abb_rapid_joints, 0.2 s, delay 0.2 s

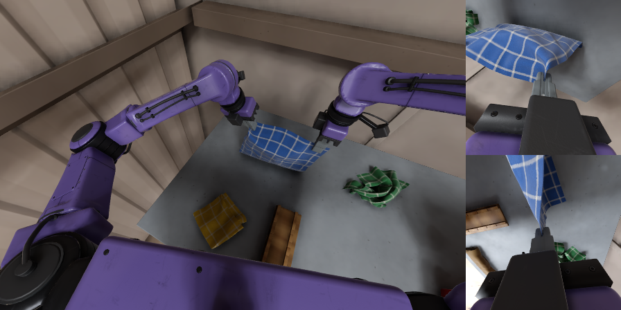R joints 150 36 34 112 -27 -80 -6, 458 -201 194, 1 0 -100, 95 -30 1, 2. L joints 78 33 114 104 -70 -95 -101, 519 6 196, 23 -44 -87, 35 87 -35, 2. Torso joints 747. Base. Head 9 56. Camera 120 11 601, 55 8 -83, 15 -99 0
T_ROB_R: MoveAbsJ [150.1,36.2,34.1,112.0,-27.0,-80.0,-6.1], vmax, fine, tool0;
T_ROB_R: g_MoveTo 2.0;
T_ROB_L: MoveAbsJ [77.6,32.9,114.3,104.3,-70.5,-95.4,-101.1], vmax, fine, tool0;
T_ROB_L: g_MoveTo 2.1;
Set_torso [747.0];
Set_base [0.0,0.0,0.0];
Set_head [8.7,56.1];

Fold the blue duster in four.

T_ROB_R: MoveAbsJ [151.5,37.5,33.0,122.3,-32.9,-73.3,-1.0], vmax, fine, tool0;
T_ROB_R: g_MoveTo 3.0;
T_ROB_L: MoveAbsJ [76.6,36.6,110.9,112.6,-70.4,-97.6,-94.9], vmax, fine, tool0;
T_ROB_L: g_MoveTo 3.0;
Set_head [8.7,55.9];
